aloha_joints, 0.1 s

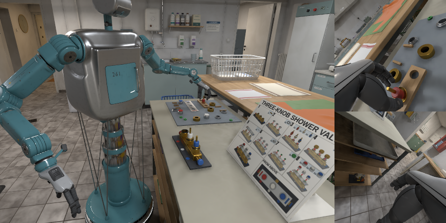R joints -28 48 10 102 45 -36 5, 331 -461 798, 0 0 -100, 100 0 0, 96, tips 15 -12 123, 21 106 124, 4 106 125. L joints -30 50 45 66 76 -47 -29, 232 735 864, -1 0 -100, -90 -44 0, 39, tips 15 -20 125, 23 -74 125, 6 -73 126. Torso joints 376. Base. Camera 915 -680 1337, -56 75 -36, 80 60 1
[-0.521, 0.880, 0.787, 1.156, 1.330, -0.820, -0.505, 0.40, 0.015, -0.020, 0.125, 0.023, -0.074, 0.125, 0.006, -0.073, 0.126, -0.489, 0.835, 0.170, 1.785, 0.780, -0.630, 0.081, 1.00, 0.015, -0.012, 0.123, 0.021, 0.106, 0.124, 0.004, 0.106, 0.125, 0.376, 0.000, 0.000, 0.000]

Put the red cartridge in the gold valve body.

[-0.487, 0.872, 0.758, 1.119, 1.334, -0.800, -0.537, 0.41, 0.016, -0.020, 0.125, 0.023, -0.074, 0.125, 0.006, -0.073, 0.126, -0.489, 0.835, 0.170, 1.785, 0.781, -0.629, 0.081, 1.00, 0.015, -0.012, 0.123, 0.021, 0.106, 0.124, 0.004, 0.106, 0.125, 0.377, 0.000, 0.000, 0.000]
